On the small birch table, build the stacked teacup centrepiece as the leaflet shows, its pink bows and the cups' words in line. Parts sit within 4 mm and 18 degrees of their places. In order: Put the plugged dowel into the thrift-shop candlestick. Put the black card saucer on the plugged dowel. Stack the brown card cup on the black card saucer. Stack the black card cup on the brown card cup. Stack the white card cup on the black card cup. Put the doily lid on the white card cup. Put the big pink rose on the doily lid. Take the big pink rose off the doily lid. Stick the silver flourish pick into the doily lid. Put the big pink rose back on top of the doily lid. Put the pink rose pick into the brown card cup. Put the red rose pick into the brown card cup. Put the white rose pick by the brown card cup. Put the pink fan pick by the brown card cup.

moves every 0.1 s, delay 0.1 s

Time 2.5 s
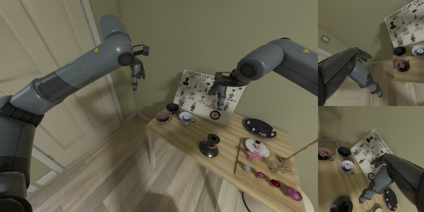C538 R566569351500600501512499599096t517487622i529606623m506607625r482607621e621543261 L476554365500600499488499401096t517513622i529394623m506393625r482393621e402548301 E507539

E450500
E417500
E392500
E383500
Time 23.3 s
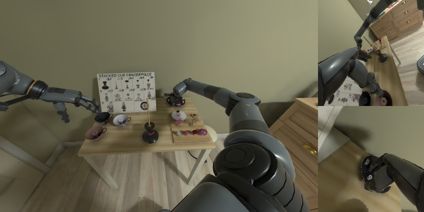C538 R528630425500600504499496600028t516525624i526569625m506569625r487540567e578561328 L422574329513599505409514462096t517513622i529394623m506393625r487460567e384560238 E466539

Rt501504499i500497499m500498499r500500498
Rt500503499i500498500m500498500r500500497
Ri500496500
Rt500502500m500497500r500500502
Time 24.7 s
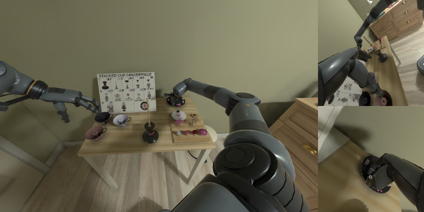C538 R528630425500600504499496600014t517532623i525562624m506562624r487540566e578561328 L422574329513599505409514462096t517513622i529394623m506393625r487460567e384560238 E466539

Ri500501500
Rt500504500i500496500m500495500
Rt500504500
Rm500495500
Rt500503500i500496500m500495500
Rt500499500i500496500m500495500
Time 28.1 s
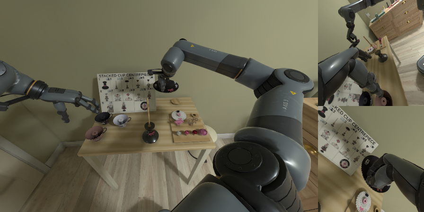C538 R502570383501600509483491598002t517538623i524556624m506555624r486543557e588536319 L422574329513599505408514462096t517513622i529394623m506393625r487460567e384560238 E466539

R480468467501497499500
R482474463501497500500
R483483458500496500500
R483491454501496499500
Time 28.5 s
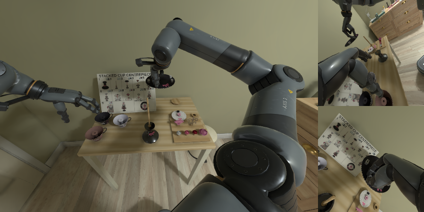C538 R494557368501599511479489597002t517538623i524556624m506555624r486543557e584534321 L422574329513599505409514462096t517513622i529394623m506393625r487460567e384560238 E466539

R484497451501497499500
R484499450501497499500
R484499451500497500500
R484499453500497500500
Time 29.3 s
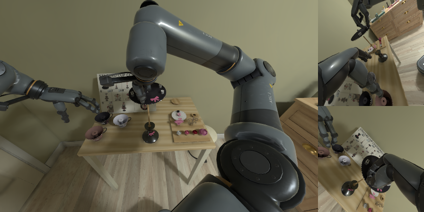C538 R483555332501599514471487595002t517538623i524556624m506555624r486543557e572532329 L422574329513599505409514462096t517513622i529394623m506393625r487460567e384560238 E466539

hold
hold
R499500501
R498505504496501500500
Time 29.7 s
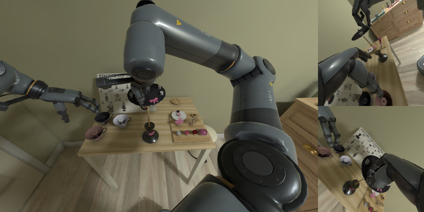C538 R482555331501599513471488595002t517538623i524556624m506555624r486543557e572532329 L422574329513599505409514462096t517513622i529394623m506393625r487460567e384560238 E466539

R498510507493502501500
R499511506495501501500
R500510504498501500500
R500506501
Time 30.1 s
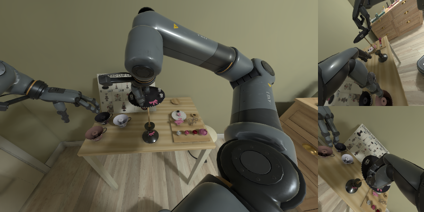C538 R482559333501600506472494596002t517538623i524556624m506555624r486543557e573534329 L422574329513599505409514462096t517513622i529394623m506393625r487460567e384560237 E466539

R500502499500500500500
hold
hold
hold
hold
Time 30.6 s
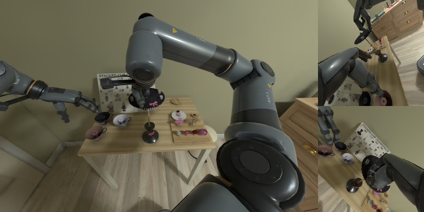C538 R482560333501600506473495596002t517538623i524556624m506555624r486543557e573534329 L422574329513599505409514462096t517513622i529394623m506393625r487460567e384560238 E466539

R500500501499500500500
R501501501
R501502500
R500502499
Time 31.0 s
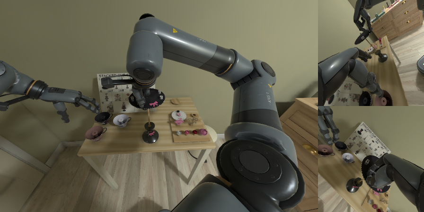C538 R482561333501600505473496596002t517538623i524556624m506555624r486543557e573534329 L422574329513599505409514462096t517513622i529394623m506393625r487460567e384560238 E466539

R500502500
R500503500
R500504500
R500504499
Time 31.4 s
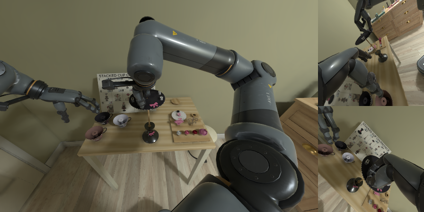C538 R482562334501600505473496596002t517538623i524556624m506555624r486543557e574534329 L422574329513599505409514462096t517513622i529394623m506393625r487460567e384560238 E466539

R500504499
R500504500
hold
hold
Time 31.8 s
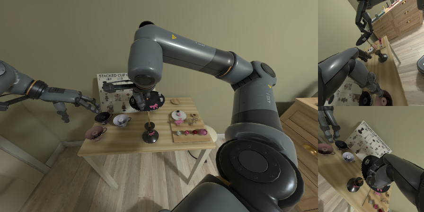C538 R482564334501600505473496596002t517538623i524556624m506555624r486543557e574535329 L422574329513599505409514462096t517513622i529394623m506393625r487460567e384560238 E466539

R500500499
hold
hold
R500505500
R500513500
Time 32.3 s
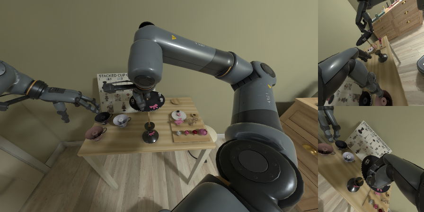C538 R482565333501600505473496596002t517538623i524556624m506555624r486543557e574535329 L422574329513599505409514462096t517513622i529394623m506393625r487460567e384560238 E466539

R500523500
R500532500
R501538499
R501541499
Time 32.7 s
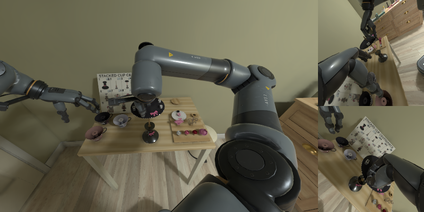C538 R482578333501600505473496596002t517538623i524556624m506555624r486543557e575539329 L422574329513599505409514462096t517513622i529394623m506393625r487460567e384560238 E466539

R500541499
R500541499
R501541499
R501539499
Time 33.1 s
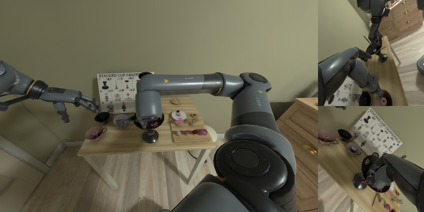C538 R482597333501600505473496596002t517538623i524556624m506555624r486543557e576545329 L422574329513599505409514462096t517513622i529394623m506393625r487460567e384560238 E466539

R500532499
R500524499
R500515499
R500507499
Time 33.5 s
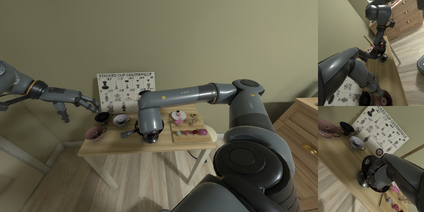C538 R482608333501600505473496596002t517538623i524556624m506555624r486543557e575550330 L422574329513599505409514462096t517513622i529394623m506393625r487460567e384560238 E466539

hold
hold
R500500500
hold
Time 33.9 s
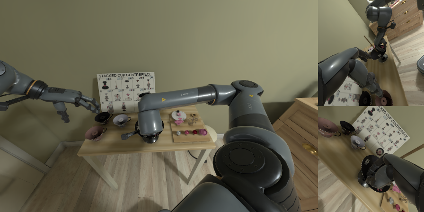C538 R482609333501600505472496596002t517538623i524556624m506555624r486543557e575550330 L422574329513599505409514462096t517513622i529394623m506393625r487460567e384560238 E466539

Rt502514495i499491497m500493497
Rt501505499i500497499m500497499
Rt500499500i500501500m500501500
Rt500499500i500501500m500501500
R500500499t500499500i500502500m500502500
Rt500498500i500502500m500502500
Rt500496500i500504500m500504500
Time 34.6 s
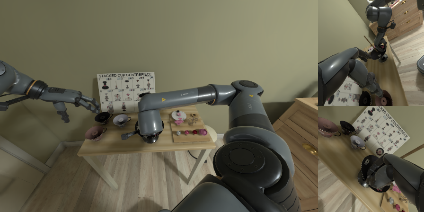C538 R482609333501600505473496596007t517535623i525559625m506558625r486543557e575550330 L422574329513599505409514462096t517513622i529394623m506393625r487460567e384560238 E466539

Rt500497499m500504499
Rt500499499
Rm500501500
Rm500499500
hold
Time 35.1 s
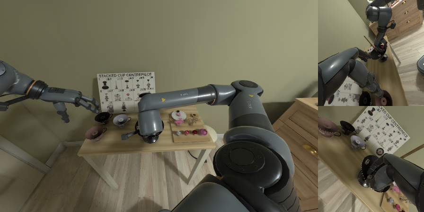C538 R482609333501600505473496596012t517533622i525562625m506561624r486543557e575550330 L422574329513599505409514462096t517513622i529394623m506393625r487460567e384560238 E466539

hold
R500496500 L498503500500500499500t500497501i500501500m500501500
R500492500 L494508501501499498500t500490503i500505502m500505501r500500498
R500485500t500499501m500502501r500498504 L489515503502498497500t500496501i500504501m500505500r500501500
R501479499t500498501i500501500r500497506 L485521503503497495500t500495501i499507501m500507500r500500501
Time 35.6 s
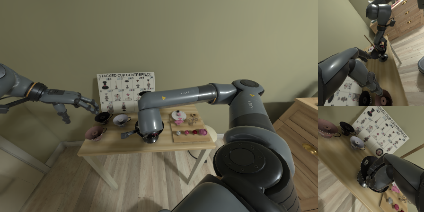C538 R482605333501600505473496596013t517533622i525562625m506561624r486543557e575549330 L419577330516598507410517461093t517507624i529398625m506397625r487460566e384562236 E466539

R509476495t500498501r500498507 L483524504503497494500m500504500r500500501
R516477491m500501500r500499506 L483523504503497495500t500497500i500504500m500505500
R512485494e512493491 L490514502502498497500i500503500m500504500
R505495498e504512498 Lm500504500
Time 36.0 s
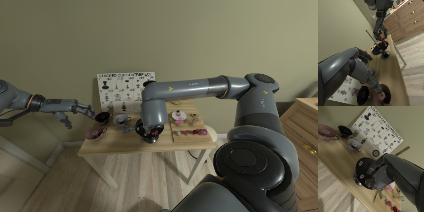C538 R486596331500600505473495596016t517531623i525563625m506563625r487540565e580543326 L413586332523597511413526458085t517504624i528404625m506403625r487460567e384568234 E466539

R501500500r500500501e499521502 L500501501
Re499521502 Lt500498499
Re498523502 Lt500493501i500503500m500504500r500500499
R501499499t500499500i500501500m500501500e500524500 L499500499t500499500i500500499m500501500r500499500
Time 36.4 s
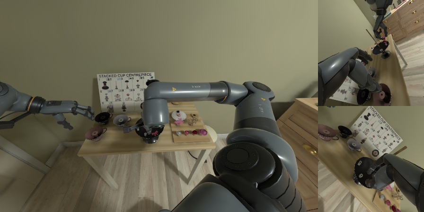C538 R487596330501600505473496596016t517531623i525563625m506563625r487540566e580551327 L413587332523597511413526458079t517501624i528406625m506406625r487460567e384568234 E466539

R512493497e513508491 L494507501501499498500t500496500i500503500m500505500r500500501
R526487496500501500500e530486478 L488517503503498496500i500505500m500505500r500500501
R528488499t500499500m500501500e532475472 L487519503503498495500t500491500
R521496504e526473473 L489516502502498496500t500491500i500504500m500505500
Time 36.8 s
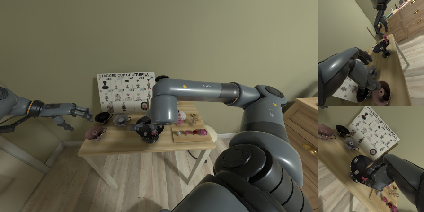C538 R495592330500600505473495596018t517530623i525564625m506564625r487540566e590549319 L409592333527595515415531457069t517496624i527411625m506411625r487460567e384572233 E466539

R515500510e520466474 L491513502502498497500t500497500i500504500m500505500
R512502510500498500500e515491480 L492512502502498497500t500497500i500504500
R515502514500499500500i500501500e518534485 L490514502501498497500t499498500i499508500m500505500
R524505526e522551479 L487519504502498496500i500505500m500505500
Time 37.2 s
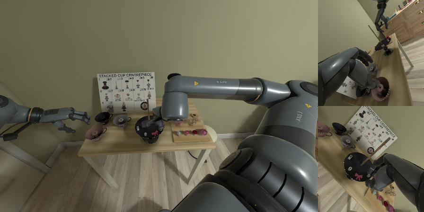C538 R502593335500600505472495596019t517529623i525564625m506565625r487540566e599548310 L405598334532593518418537455058t517491624i527416625m506417625r487460567e386575232 E466539

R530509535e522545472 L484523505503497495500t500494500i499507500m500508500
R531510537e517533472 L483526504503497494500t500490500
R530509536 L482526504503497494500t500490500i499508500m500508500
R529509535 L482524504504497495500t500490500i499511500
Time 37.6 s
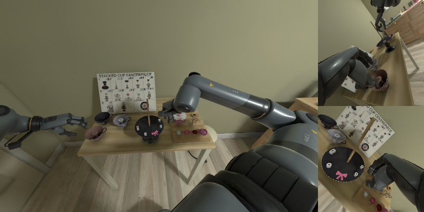C538 R515596350500600505473496596019t517529623i525565625m506565625r487540566e606564298 L398609336539589523424546454041t517482624i526424625m506425625r487460567e388579234 E466539

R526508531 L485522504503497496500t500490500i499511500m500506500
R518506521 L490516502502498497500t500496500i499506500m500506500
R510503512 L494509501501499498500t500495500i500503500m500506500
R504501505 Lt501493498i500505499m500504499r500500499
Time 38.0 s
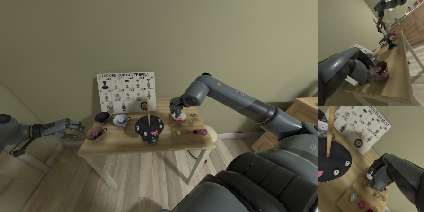C538 R523599360501600505473496596019t517529623i525565625m506565625r487540566e608567293 L393616337543586528428551453025t517474624i525434625m506433625r487460567e390581236 E466539

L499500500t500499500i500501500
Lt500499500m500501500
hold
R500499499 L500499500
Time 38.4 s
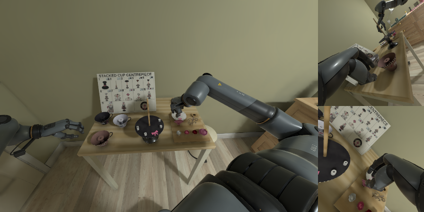C538 R524599361501600505473496596019t517529623i525565625m506565625r487540566e608568293 L393616338543586528428551453020t517471624i525435625m506435625r487460566e390581237 E466539

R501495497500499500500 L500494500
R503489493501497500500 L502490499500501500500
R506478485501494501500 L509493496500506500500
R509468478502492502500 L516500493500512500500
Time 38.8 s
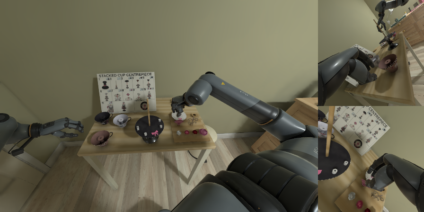C538 R525594357500600506468494595019t517529623i525565625m506565625r487540566e609569290 L395613337544586526426551456020t517471624i525435625m506435625r487460566e390581237 E466539

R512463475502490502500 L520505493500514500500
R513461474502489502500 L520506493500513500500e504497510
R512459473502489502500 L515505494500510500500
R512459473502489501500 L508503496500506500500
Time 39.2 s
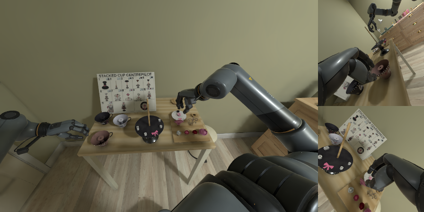C538 R530577346495599510454489588019t517529623i525565625m506565625r487540566e611575281 L403616333548586518419551471020t517471624i525435625m506435625r487460566e392580240 E466539

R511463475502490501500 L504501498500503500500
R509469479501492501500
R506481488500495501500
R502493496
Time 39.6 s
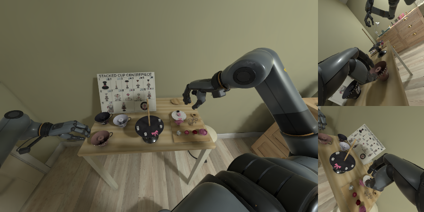C538 R534564337492599512444486582019t517529623i525565625m506565625r487540566e610578280 L404616333549586516419551473020t517471624i525435625m506435625r487460566e392580241 E466539

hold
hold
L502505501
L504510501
